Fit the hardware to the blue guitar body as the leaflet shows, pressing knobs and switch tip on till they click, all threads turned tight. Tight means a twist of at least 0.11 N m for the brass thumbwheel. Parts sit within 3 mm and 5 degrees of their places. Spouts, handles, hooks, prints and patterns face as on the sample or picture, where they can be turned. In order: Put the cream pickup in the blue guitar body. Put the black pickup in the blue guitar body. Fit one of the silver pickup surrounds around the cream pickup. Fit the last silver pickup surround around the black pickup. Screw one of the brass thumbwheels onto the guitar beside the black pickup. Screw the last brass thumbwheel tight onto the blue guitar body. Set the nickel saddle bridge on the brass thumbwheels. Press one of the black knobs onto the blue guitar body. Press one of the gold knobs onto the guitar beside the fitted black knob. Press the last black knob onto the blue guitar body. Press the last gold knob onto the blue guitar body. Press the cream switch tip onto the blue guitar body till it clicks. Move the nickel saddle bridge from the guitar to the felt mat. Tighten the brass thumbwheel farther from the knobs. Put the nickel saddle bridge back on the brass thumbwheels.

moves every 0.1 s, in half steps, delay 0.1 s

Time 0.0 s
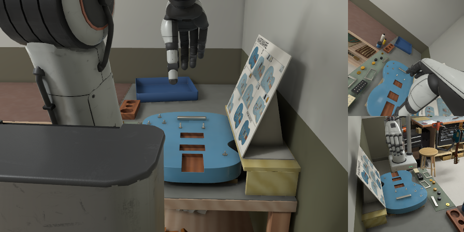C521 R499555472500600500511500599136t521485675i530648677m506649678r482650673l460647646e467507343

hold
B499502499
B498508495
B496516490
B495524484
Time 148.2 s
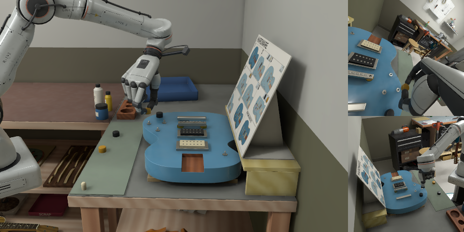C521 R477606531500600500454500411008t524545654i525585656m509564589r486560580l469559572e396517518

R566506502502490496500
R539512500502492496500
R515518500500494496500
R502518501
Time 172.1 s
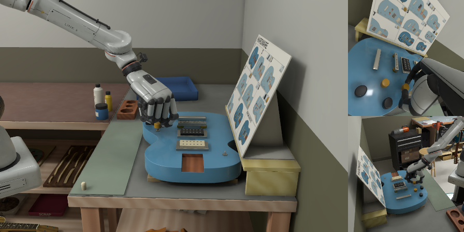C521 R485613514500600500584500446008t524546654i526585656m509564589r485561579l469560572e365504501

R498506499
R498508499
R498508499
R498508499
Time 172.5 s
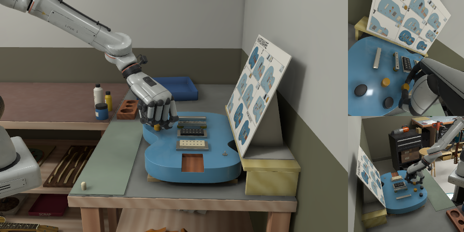C521 R485614514500600500584500445008t524546654i526585656m509564589r485561579l469560572e365504501

R498508499
R498508499
R500498500
R498498499
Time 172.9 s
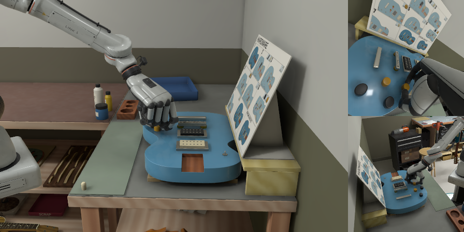C521 R485615514501600500584500446008t524546654i526585656m509564589r485561579l469560572e366504501

hold
hold
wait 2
R498504499t502510496i501491496
R498508499t503516494i502485493m500500501r500500501l501499501
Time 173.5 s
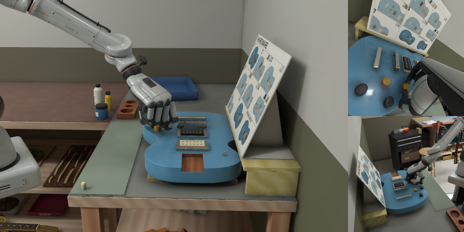C521 R484615514500600500584500446008t524546654i526585656m509564589r485561579l469560572e366504501

R496510498t504522490i504480489
R496514498i504479489
R496518498t503522491r500500499
R496518498t503522491m500500499
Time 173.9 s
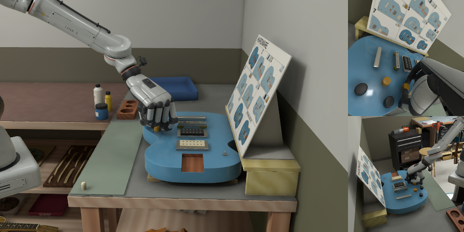C521 R484616514501600501584499446007t525546653i525585656m509564590r486561580l469559573e366504501

R494518498t502522491i505478489
R494518498499500502500
hold
hold
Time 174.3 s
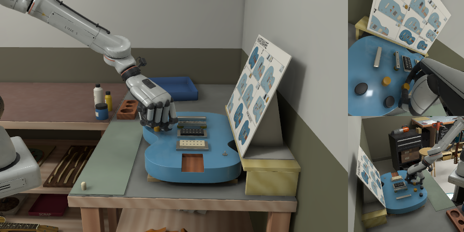C521 R484616514502600500584499446007t525546653i525585655m509564589r486561580l469559573e366504501

R496512498
R498506499
R498500499
R500494500
hold
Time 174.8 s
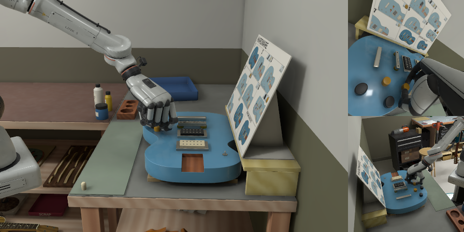C521 R484616514501600500584499446007t525546653i525585656m509564589r486561580l469559573e366504501

hold
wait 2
Rt501512495i502488494
Rt500500499i500499500
Rt500499500i500501500
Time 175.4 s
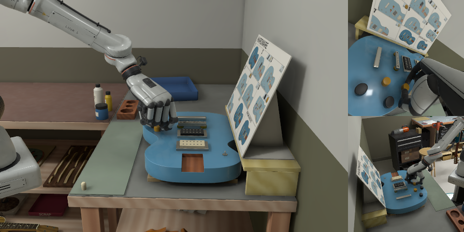C521 R484615514501600500584499446007t525546654i525585656m509564589r486561580l469559573e366504501

R499500497t500499500i500502500
Rt500499500
R498500499t500498500i500502500
Ri500502500
R500498500
R500486500i500502500m500499505r500498503l501498503
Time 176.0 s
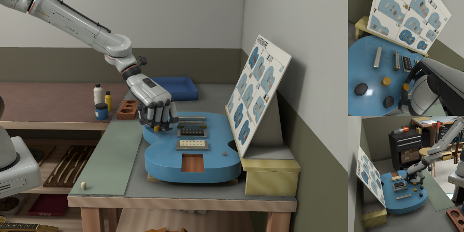C521 R484615514501600500584500446013t525542654i525589657m509564589r486561580l469559573e366504501

R497474497500502500500t500502500i500499500m500498517r500496514l501497512
R488468486500512500500t500505499i500496498m500498514r500497512l501497511
R476470470500526500500t500503500i500498500m499500510r500499509
R458480447500540500500t500504499i501496499m499500501r500500501l500500501
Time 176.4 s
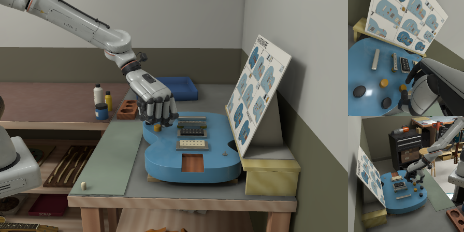C521 R484611512501600500582500443009t525544654i525588656m509561603r486557591l470555583e364504501

R441494425499550502500t499500501i500501501m500500501r500500501l500500501
R433500412499554502500
R431500412499554502500
R431500412499556502500
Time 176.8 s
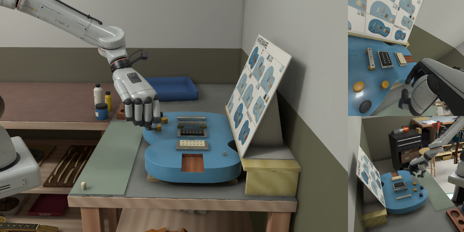C521 R473608498501600501558500418007t524546655i525588657m509561605r486557593l469555585e357503498

R431502412497556503500
R431502412497556503500
R431500412498556504500
R431500412498556504500
